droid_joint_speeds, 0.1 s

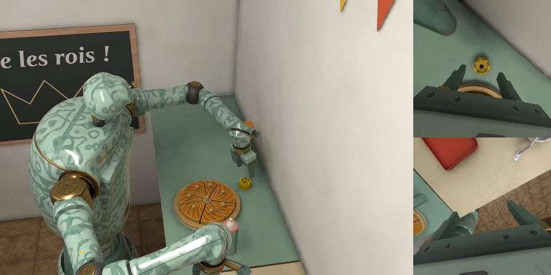R joints 107 63 -79 89 -138 134 157, 523 -409 251, 0 0 -100, 0 -100 0, 110. L joints 92 44 -88 94 -142 105 -120, 572 265 91, 14 14 -98, 66 -75 -1, 71. Torso joints 241. Base. Camera 602 -1085 1293, -11 78 -61, 99 14 1

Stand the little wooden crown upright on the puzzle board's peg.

[0.00, 0.00, 0.00, -0.01, 0.00, 0.00, -0.01, 0.00, -0.11, -0.05, -0.01, -0.11, -0.02, -0.13, 0.03, 0.35, 0.000, 0.000, 0.000, 0.00]
